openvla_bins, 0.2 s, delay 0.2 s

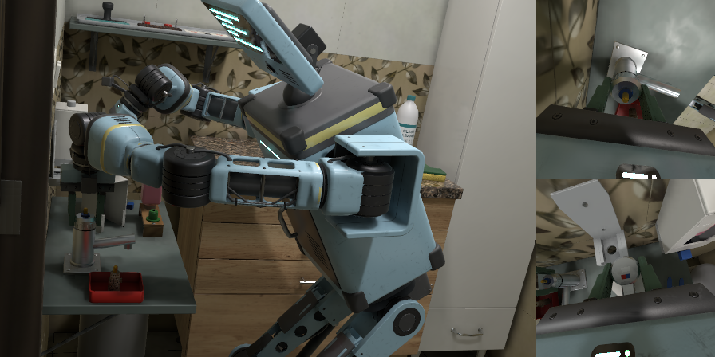R -432 -91 1621, -70 71 6, -26 -33 91, 41. L -406 90 1428, -14 94 30, 93 3 36, 46. Base. Camera 1441, 14 -94 -30

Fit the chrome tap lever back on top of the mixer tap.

128 128 128 128 128 128 72 128 128 128 116 206 153 86 128 128 128
